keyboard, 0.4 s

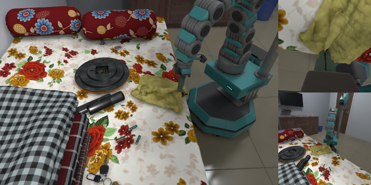R 183 687 723, 0 100 0, -13 0 99, 2. Camera 771, -1 70 71, 100 1 0

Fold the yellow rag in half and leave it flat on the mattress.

> a5 r36 s68 q5 x2
